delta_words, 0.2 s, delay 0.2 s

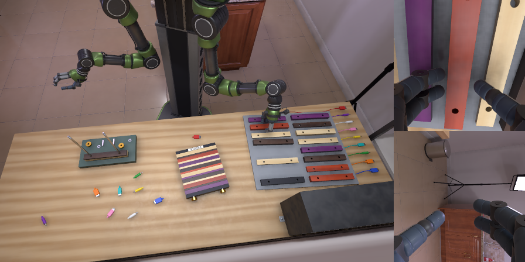R -767 955 804, -90 26 -36, -24 -97 -10, 34, tips 0 -26 146, 12 25 146, -12 25 146. L 368 1024 584, 0 100 0, 6 0 -100, 34, tips 0 26 146, 12 -25 147, -12 -25 147. Base. Camera 1923, 0 88 47, 100 0 0

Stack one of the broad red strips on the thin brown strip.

R right 0 close 1t500500499i500499500m500499500 L down 12 tipaway 0 open 1t500500500i500500500m500500500
